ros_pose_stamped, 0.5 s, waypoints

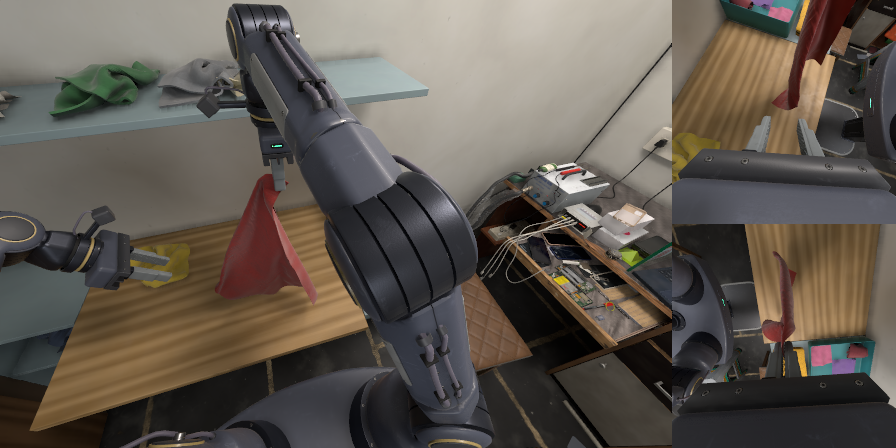R 444 -21 1280, 0 7 -100, 100 0 0, 2. L 443 267 1105, 14 -57 -81, -97 -26 1, 38. Base. Camera 49 -20 1572, 65 -19 -73, -28 -96 0
right_pose: {position: {x: 0.4444, y: -0.0210, z: 1.2804}, orientation: {x: -0.708, y: -0.705, z: -0.024, w: 0.027}}
right_gripper: {position: 0.0020}
left_pose: {position: {x: 0.4431, y: 0.2665, z: 1.1046}, orientation: {x: 0.757, y: -0.577, z: 0.240, w: 0.193}}
left_gripper: {position: 0.0376}
base: {forward: 0.0000, left: 0.0000, turn_left: 0.000}

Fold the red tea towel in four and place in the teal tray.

right_pose: {position: {x: 0.4448, y: -0.0188, z: 1.2949}, orientation: {x: -0.708, y: -0.706, z: -0.025, w: 0.028}}
right_gripper: {position: 0.0000}
left_pose: {position: {x: 0.4425, y: 0.3054, z: 1.1157}, orientation: {x: 0.844, y: -0.446, z: 0.199, w: 0.222}}
left_gripper: {position: 0.0454}
